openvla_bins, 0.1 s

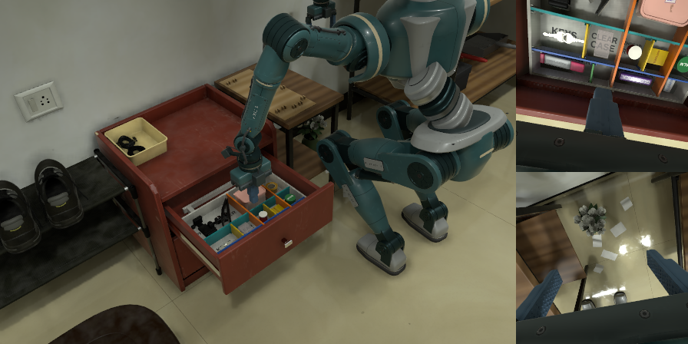R 260 -575 1910, 7 77 63, 83 -40 39, 110. L -13 76 1343, 7 77 63, 78 -44 45, 0. Base. Camera 1386, -7 -77 -64

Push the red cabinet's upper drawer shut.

128 128 128 128 128 128 255 131 130 125 131 127 130 1 128 128 128
